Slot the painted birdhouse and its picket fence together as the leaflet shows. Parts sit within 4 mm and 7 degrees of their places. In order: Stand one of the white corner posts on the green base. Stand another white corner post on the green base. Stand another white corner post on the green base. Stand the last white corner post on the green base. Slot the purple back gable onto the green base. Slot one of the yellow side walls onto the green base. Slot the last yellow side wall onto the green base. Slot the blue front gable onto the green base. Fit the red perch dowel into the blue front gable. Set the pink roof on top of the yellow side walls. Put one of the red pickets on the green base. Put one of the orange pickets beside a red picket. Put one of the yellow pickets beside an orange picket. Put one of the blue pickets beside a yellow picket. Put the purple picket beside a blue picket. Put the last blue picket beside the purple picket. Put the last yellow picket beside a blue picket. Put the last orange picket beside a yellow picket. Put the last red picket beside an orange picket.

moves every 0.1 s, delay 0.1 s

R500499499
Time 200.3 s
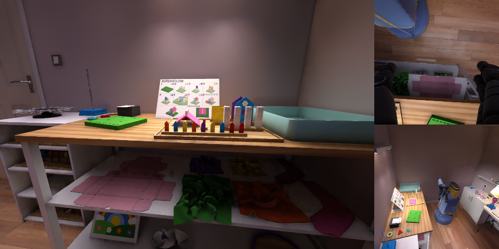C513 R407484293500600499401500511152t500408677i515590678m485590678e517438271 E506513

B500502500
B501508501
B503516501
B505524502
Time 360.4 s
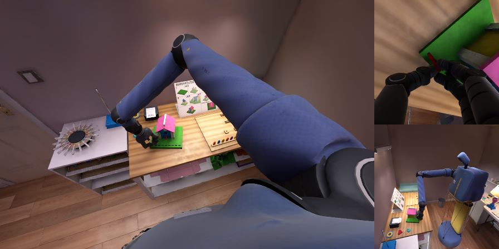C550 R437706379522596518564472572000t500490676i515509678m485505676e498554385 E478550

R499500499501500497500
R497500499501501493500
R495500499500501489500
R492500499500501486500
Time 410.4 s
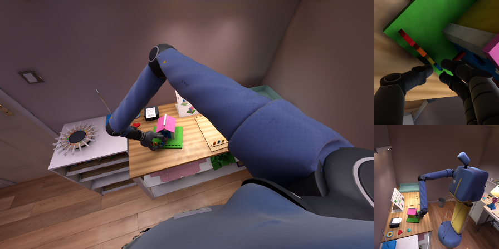C550 R452710379552582522554448566012t500482677i515517678m485516678e478558374 E478550

R499499499
R499499499
hold
hold
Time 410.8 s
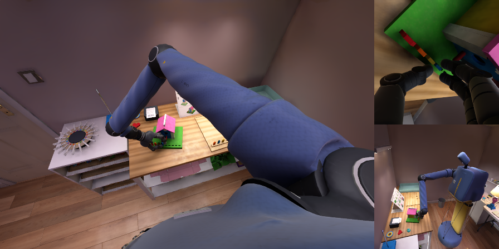C550 R451710379552582522554448566012t500482677i515517678m485517678e478558374 E478550

hold
hold
hold
R500486498
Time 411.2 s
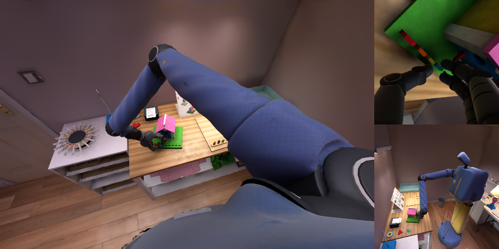C550 R451710379552582522554448566012t500482677i515517678m485517678e478558374 E478550

R502474497e498474500
R518471495500499500500
R536475492
R552485491498498499500
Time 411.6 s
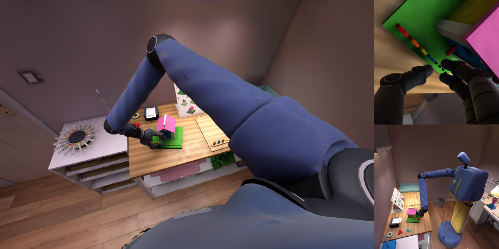C550 R454702378552582523553448567012t500482677i515517678m485517678e480549375 E478550

R560494491497496499500
R565498491497495499500
R563497490498495499500
R564497490498495499500e542492515
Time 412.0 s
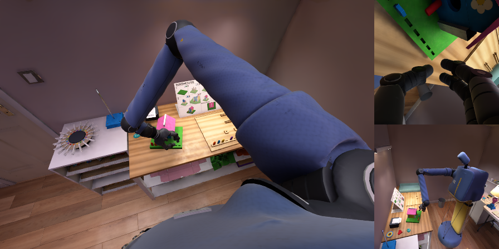C550 R479698375551583523549450571012t500482677i515517678m485517678e496542384 E478550

R563497492497495499500e542493513
R565497496497495499500e547492513
R564497500497494499500
R562498504497494499500e557499511
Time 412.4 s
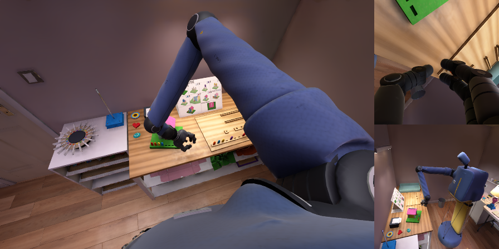C550 R507697372549583525543452576012t500482677i515517678m485517678e515538390 E478550

R560497507498495499500e571506511
R559497510498495499500e579510508
R557498513498495499500e581510503
R555498515498495498500e582509498
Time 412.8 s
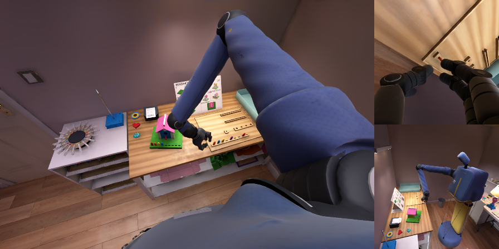C550 R533697376548584526536455582012t500482677i515517678m485517678e544539394 E478550

R552497517499495499500e578505493
R552497518499495499500e578502488
R552497519499495499500e581505482
R553499519499496499500e578504478
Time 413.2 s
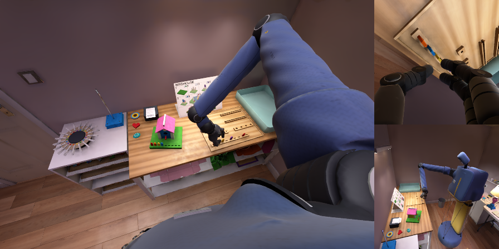C550 R557696383547584527529457585012t500482677i515517678m485517678e578541391 E478550

R552502519499496499500e572505475
R543507516499497499500e560511476
R527514509500498499500e542520481
R512515504
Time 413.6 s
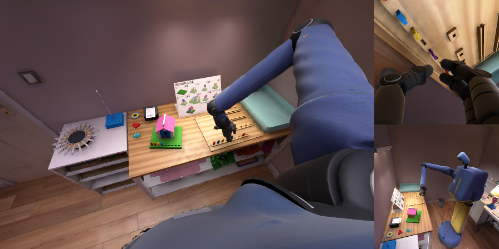C550 R578698392547584527523459588012t500482677i515517678m485517678e607543381 E478550

R502508501e512516495
hold
hold
R500499498
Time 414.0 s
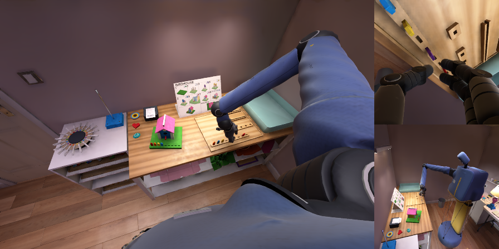C550 R582703393547584528522458588012t500482677i515517678m485517678e613550378 E478550

R500501499
R498508500500499501500e511514494
R497513500e513523492
R500516499e507519496
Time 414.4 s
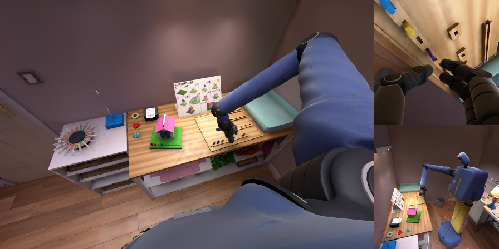C550 R582704394546584528522458588012t500482677i515517678m485517678e615552378 E478550

R500513499
R499506499
R498501498
hold
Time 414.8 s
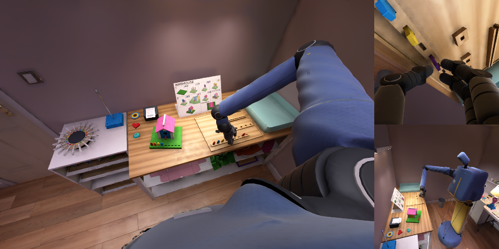C550 R581710394546584528522458588012t500482677i515517678m485517678e615557377 E478550

Rt500506500i500495500m500495500
hold
Ri500495500
Rt500506500i500494500m500495500
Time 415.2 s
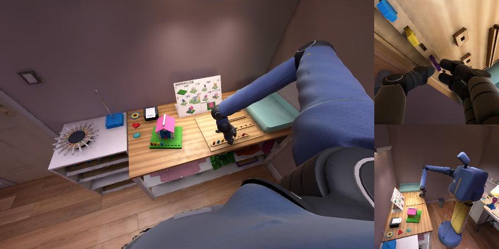C550 R581710394546584528522458588006t500486677i515514678m485514678e615557377 E478550

Ri500495500m500495500
Ri500495500m500495500
Rt500502498i500497498m500499499
Rt500505497i500495497m500499498
